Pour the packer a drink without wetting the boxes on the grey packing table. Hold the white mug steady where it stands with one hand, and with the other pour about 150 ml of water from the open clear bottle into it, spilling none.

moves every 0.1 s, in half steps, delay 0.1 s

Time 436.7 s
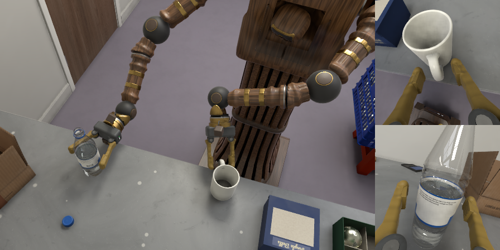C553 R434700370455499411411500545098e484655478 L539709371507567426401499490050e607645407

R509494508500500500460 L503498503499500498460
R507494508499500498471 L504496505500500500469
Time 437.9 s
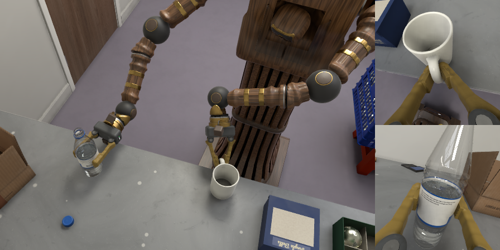C553 R434700370455499411411500545056e484655478 L539708371507567426401500490007e607645407

R512468505501498502500
R520464502501494504500
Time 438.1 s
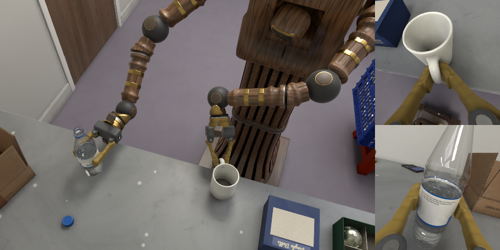C553 R434698370455499411411500545056e484654479 L539708371507567426401500490007e607645407

R531462497502488509500
R546464492505482512500
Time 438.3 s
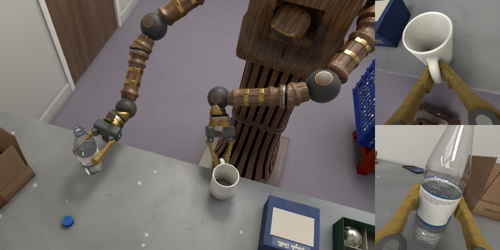C553 R435696369457499410410499543056e482653481 L539708371507567426401500490007e607645407

R558468487506476516500
R574478482508470519500
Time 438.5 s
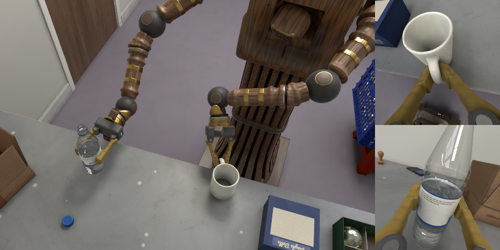C553 R438693368461499408408495539056e481651482 L539708371507567426401500490006e607645407

R585486477508466522500
R594494475509462526500
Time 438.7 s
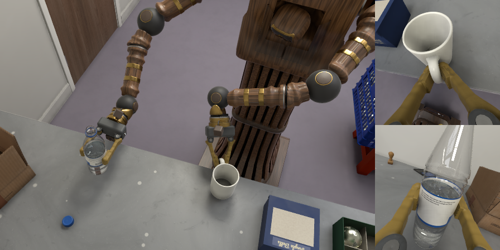C553 R444692366469499405405489531056e480650483 L539708371507567426401500490006e607645407

R600498475509460526500
R600500475511460528500
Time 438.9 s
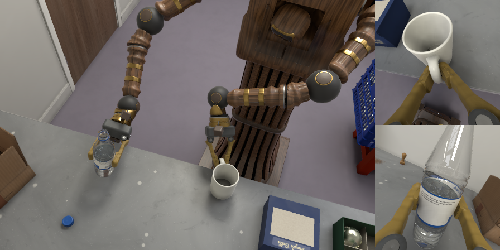C553 R453692363482500402404479517056e479648481 L539708371507567426401500490006e607645407

R603502475511460528500
R600502475511460528500
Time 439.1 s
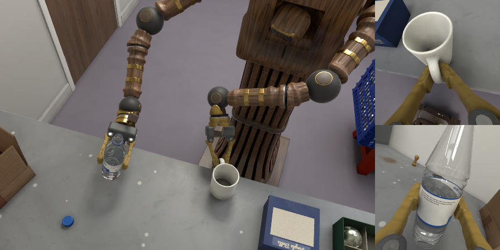C553 R459692361491502400404474508056e479647480 L539708371507567426401500490006e607645407

R600502475511460528500
R598502476512458526500
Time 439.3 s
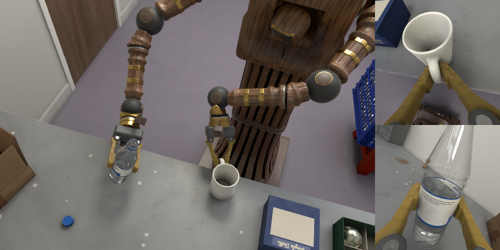C553 R467693359502504400406466497056e480646478 L539708371507567426401500490006e607645407

R600502478512458526500
R598502479511460528500
